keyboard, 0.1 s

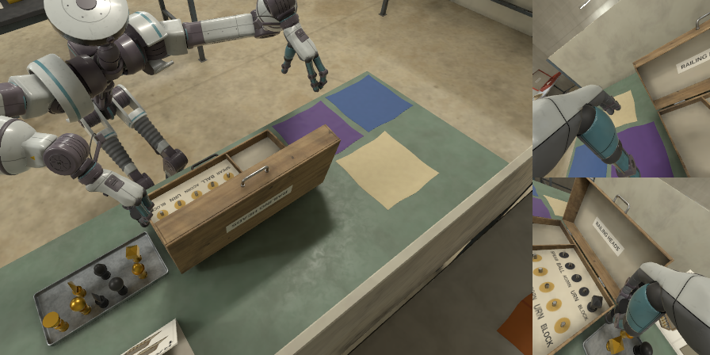R -402 860 547, -1 100 -1, 91 1 -41, 21, tips 21 38 152, 29 78 154, 6 79 154. L 90 748 998, 0 100 0, -74 0 67, 119, tips 22 14 152, 30 -130 154, 6 -130 154. Base. Camera 1056, -3 79 61, 100 4 0

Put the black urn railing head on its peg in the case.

R> d19 f1 w10 q1 x15
